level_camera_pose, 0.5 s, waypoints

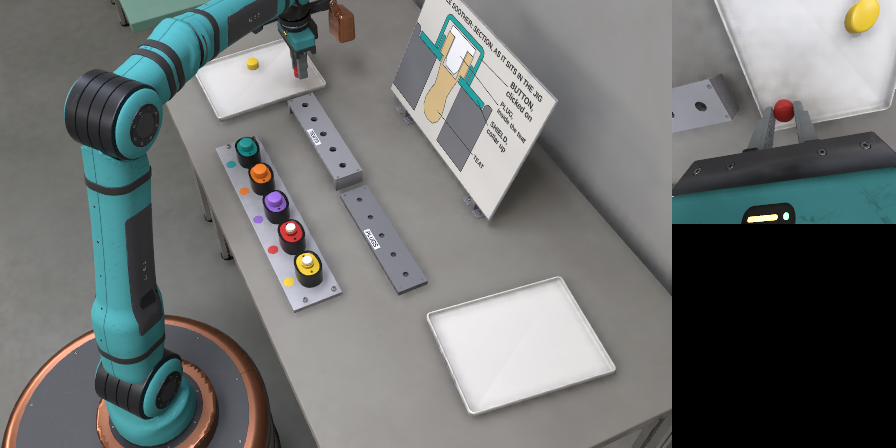R -124 1108 1354, 1 100 0, -40 0 92, 27. Camera 2003, -3 78 63, 100 4 0
R469777588501600500460500592027

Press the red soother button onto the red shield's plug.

R469763563501600500460500592000
